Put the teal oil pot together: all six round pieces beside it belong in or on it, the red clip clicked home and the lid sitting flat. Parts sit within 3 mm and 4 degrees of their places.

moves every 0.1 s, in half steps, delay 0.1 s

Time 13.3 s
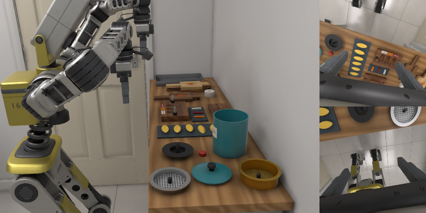C521 R474590507500600500508500400110e459548437 L487569572500600500491500600110e438527624

hold
B504500496
B515500485
B530499471
B543498458
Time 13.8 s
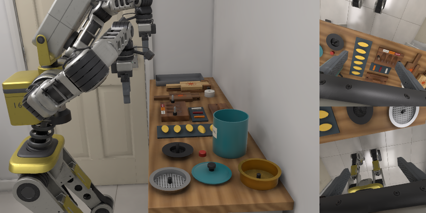C521 R476590505501600500505500400110e460548436 L492569570501600500494500600110e442527624

L506502498 B553498449
R501500497 B559497443
L501500497 B561497441
B558497443
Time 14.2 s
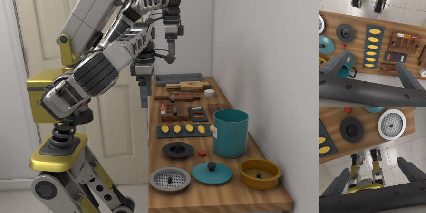C521 R494590492500600500490500401110e466548428 L520569554500600500510500600110e476527616

L499500498 B550498450
B540498460
B527499473
B513499487
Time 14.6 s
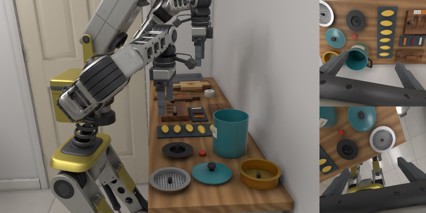C521 R508590479500600500476500403110e471548418 L542570536500600500524500597110e509527602

R497500503 L495498504
L495498504
hold
hold
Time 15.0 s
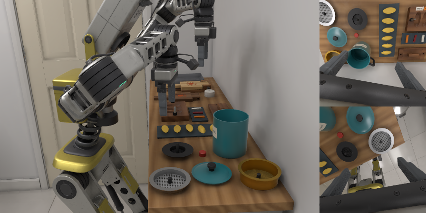C521 R508590478500600500475500403110e472548417 L543569535500600500525500597110e514527600

hold
hold
L503508518500500500466
L509518539500498500500
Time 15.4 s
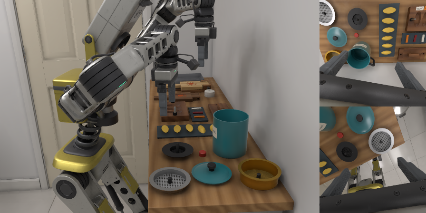C521 R508590478500600500475500403110e472548417 L543570535500600500525500597108e514527600

L516530567500492500500
L519538587500484500500e490526573
L521542597500476500500e483530578
L521542597500472500500e481536576
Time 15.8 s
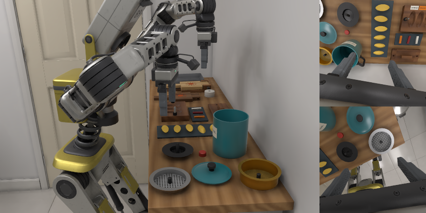C521 R508590478500600500475500403110e472548417 L547576551500600500517500599076e513532612

L519544598500472500500e486550574
L519544598500470500500e490560573
L522544599502470499500
L522544599503470501500
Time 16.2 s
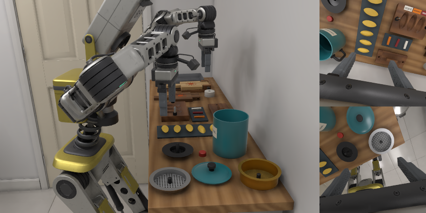C521 R508590478500600500475500403110e472548417 L551586572500600499495501600076e510542628

L521542597500470500500e481566555
L521542597500470500500
L521544597502470499500
L521544597502470499500
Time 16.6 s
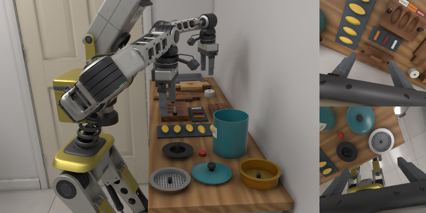C521 R508590478500600500475500403110e472548417 L556595593500600499473501596076e506556641

L521544597500472500500
L521544597500472500500
L521542597502470499500
L521542597502470499500
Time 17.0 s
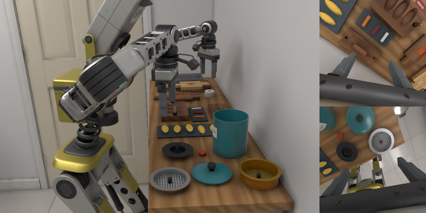C521 R508590478500600500475500403110e472548417 L560605614500600499452501588076e500568648

L521544597502470499500
L521544597500470500500
L523542596500470500500
L524542598502470499500
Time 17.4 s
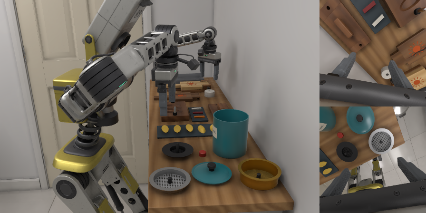C521 R508590478500600500475500403110e472548417 L565614635500600499434501575076e496576651

L522542599502470499500
L521542597502472499500
L522540593502476499500
L522538584502480499500e527498487
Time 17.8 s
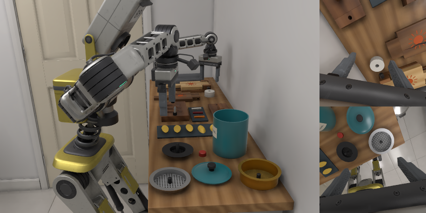C521 R508590478500600500475500403110e472548417 L569624656500600500419500559076e497577651

L519530570502486499500e533500485
L516526556499492498500
L512516536
L508508520502500499500
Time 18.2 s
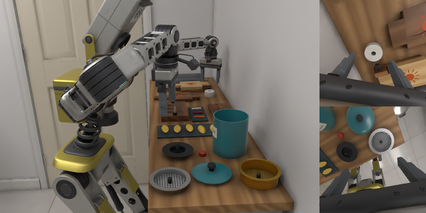C521 R508590478500600500475500403110e472548417 L572630671500600499414500551076e504576647

L506502509
hold
hold
L497514497
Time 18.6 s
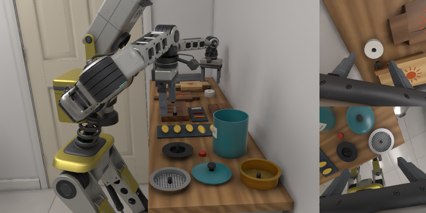C521 R508590478500600500475500403110e472548417 L573631672500600500414500551076e506576646

L494528496
L494544496
L496550495
L497546497
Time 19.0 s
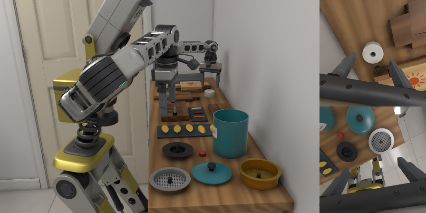C521 R508590478500600500475500403110e472548417 L572638672500600501414500551076e504578647

L499536498
L500528500
L500518500
L500508500
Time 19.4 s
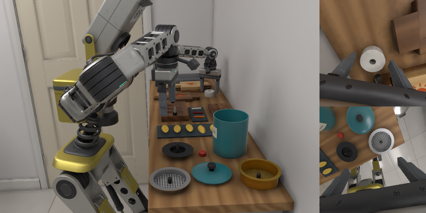C521 R508590478500600500475500403110e472548417 L572645671500600500414500551076e504580647

hold
hold
L500500500500500500469
hold
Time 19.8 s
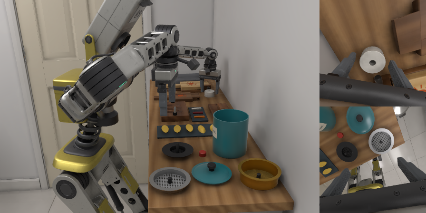C521 R508590478500600500475500403110e472548417 L572646671500600500414500551074e505580647

hold
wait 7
L498482501
L498458501
L498428494498502501500
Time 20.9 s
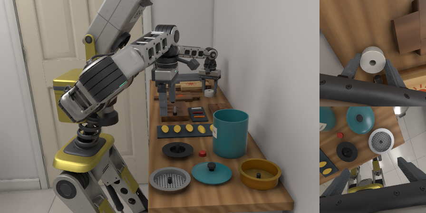C521 R508590478500600500475500403110e472548417 L572645671500600500414500551055e504580647

L495410481
L484418455500506500500
L473440431500510500500
L466468414500512500500
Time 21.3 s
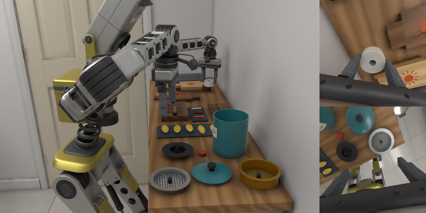C521 R508590478500600500475500403110e472548417 L570628667500600500415500553055e500578649

L464490403500514500500
L462502399498514501500
L461504397498514501500
L460506398499514503500
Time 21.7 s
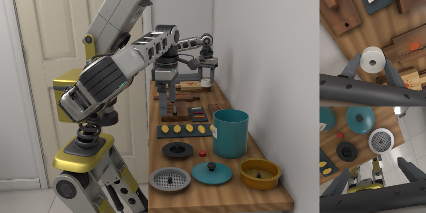C521 R508590478500600500475500403110e472548417 L563624647501600501421500561055e491582653

L460506398499516503500
L461506397498516501500
L461506397498514501500
L461506397498514501500
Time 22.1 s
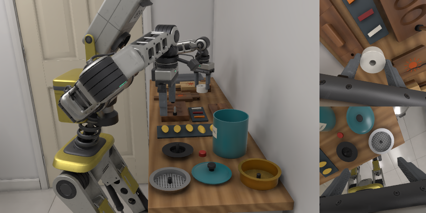C521 R508590478500600500475500403110e472548417 L554624626501600501428500570055e489584654

L461504395496514501500
L461504395499514503500
Re500500500 L461506397499514503500e539470485
L461504397498516501500e544464481
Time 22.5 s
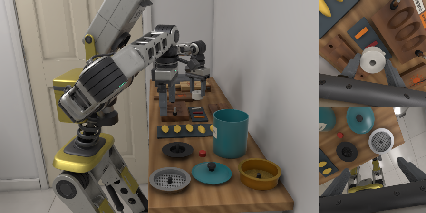C521 R508590478500600500475500403110e472548417 L546625604501600501435500576055e494581652

L462502399498516501500e553456471
L460504398499514503500e561454463
L462504399498514501500e565454453
L464504403498512501500e565454446
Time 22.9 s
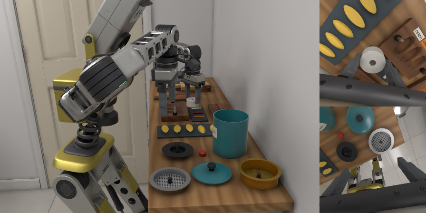C521 R508590478500600500475500403110e472548417 L538626582501600501444500583055e505572646

L465504411498510501500e561456442
L471502426498508501500e550462446
L477502442
L486502460
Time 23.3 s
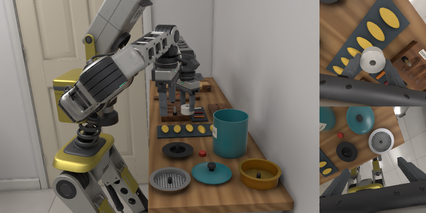C521 R508590478500600500475500403110e472548417 L531626564501600501451500587055e518563634

L492502475
L496500489
hold
hold
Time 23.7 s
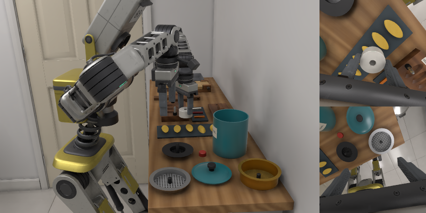C521 R508590478500600500475500403110e472548417 L528627558501600500451500587055e522560629

hold
B499500497
B497500487
B495500473
L499498498 B493500459
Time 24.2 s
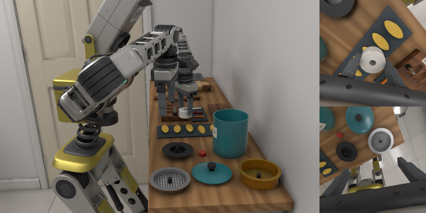C521 R507590477500600500473500404110e470548416 L528627557500600500453500588055e523561628

R499500498 L501500497 B491500448
B490501438
R497500499 B489501431
B488501426
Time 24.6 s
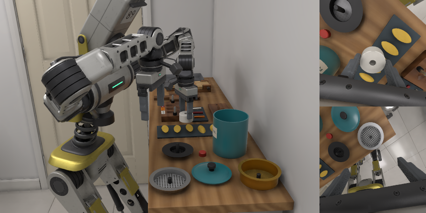C521 R495590469500600500459500409110e449548415 L528627544500600500466500594055e533560616

L499498498500502500500 B487501425
B488501427
B489501433
B490500440
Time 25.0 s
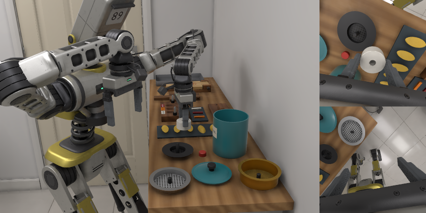C521 R474590461500600500440500420110e418548418 L523626527500600500489500599055e544560595

L501500502 B492500450
B494500461
B496500475
R503500501 B498500489
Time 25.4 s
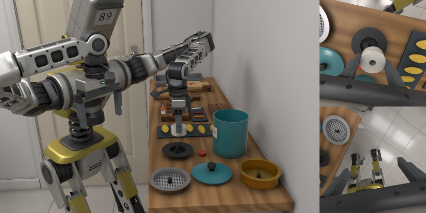C521 R459590457500600500429500430110e397548424 L518626515500600500504500600055e549560580

R503500501 L501500502500498500500
hold
hold
hold
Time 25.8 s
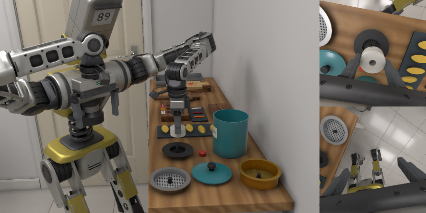C521 R458590457500600500427500431110e395548425 L518626514500600500505500600055e550560578

L499514496
L497528493500502500500
L497534493
L499530496
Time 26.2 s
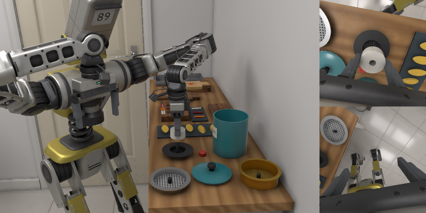C521 R458590457500600500427500431110e395548425 L517629514500600500506500600055e550561576

L499528498
L500528500
L498534501
L500542500
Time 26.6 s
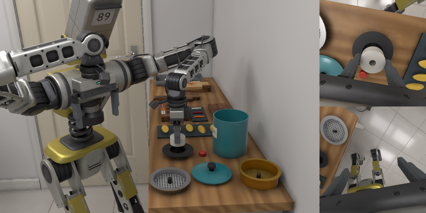C521 R458590457500600500427500431110e395548425 L517636513500600500506500600055e551564574

L500548500
L500546500e504512488
L500534500
L501526502
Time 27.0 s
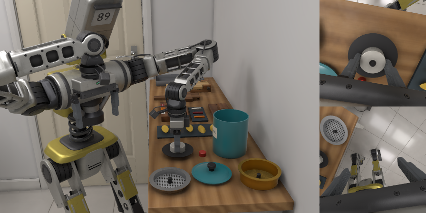C521 R458590457500600500427500431110e395548425 L517645513500600500506500600055e552567572

L501526502
L501524502
L501514502
L501504502501500502514
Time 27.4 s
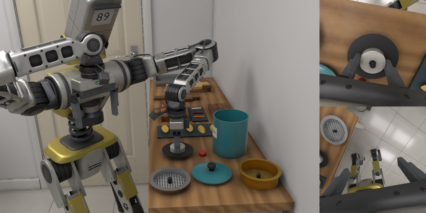C521 R458590458500600500427500431110e395548425 L517645513501600499506500600055e552567571

L501502502
hold
hold
hold
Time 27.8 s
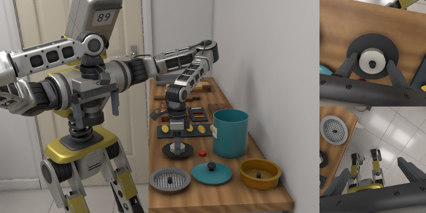C521 R458590457500600500427500431110e395549425 L517646513501600500506500600069e552568572

hold
hold
hold
L501500497
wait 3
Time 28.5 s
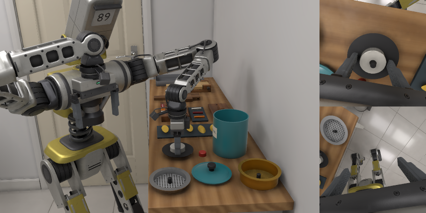C521 R458590457500600500427500431110e395548425 L517645513500600500506500600069e552567572

L500484500
L502464499500500500479
L508442499501496497500
L518432497502492493500
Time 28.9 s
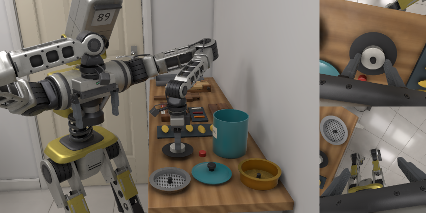C521 R458590457500600500427500431110e395548425 L518640513501600500506500600048e552566573

L540442493501484487500
L558462490502478482500e492476501
L570484487503474480500e495480493
L572498487503474480500
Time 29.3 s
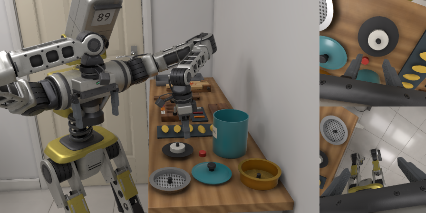C521 R458590457500600500427500431110e395548425 L527629511511599502493499600048e550561575

L564504488502478482500
L552506490500484485500
L536504494501490491500
L520502496500496496500
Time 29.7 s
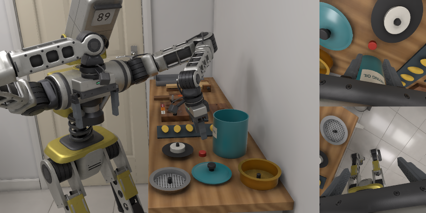C521 R458590457500600500427500431110e395548425 L540630509522597505478500598048e550560573

L509502496
hold
L500500500
hold
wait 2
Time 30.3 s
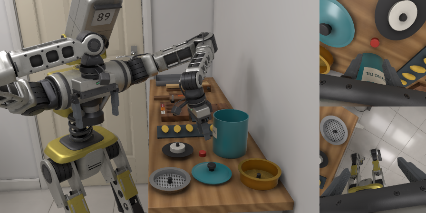C521 R458590457500600500427500431110e395548425 L542631508523597506477500597048e550560572

L496516500
L493534498
L494550500
L496558500
L496556501
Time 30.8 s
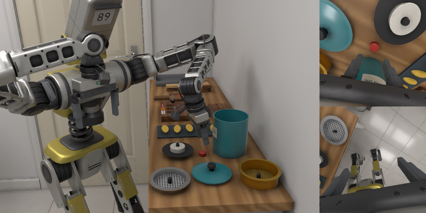C521 R458590457500600500427500431110e395548425 L541637508523597506477500597048e551562570

L498546501e504512488
L500534500
L501522497
L500512500
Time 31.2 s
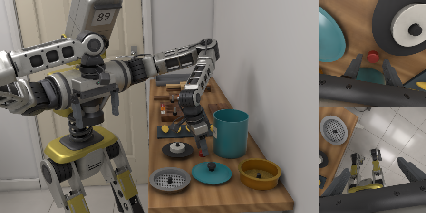C521 R458590457500600500427500431110e395548425 L540647508523597506477500597048e552566567

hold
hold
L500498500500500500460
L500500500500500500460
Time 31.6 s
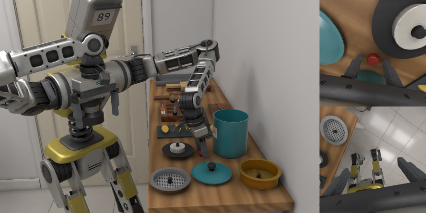C521 R458590457500600500427500431110e395548425 L540649508523597506477500597048e552567567

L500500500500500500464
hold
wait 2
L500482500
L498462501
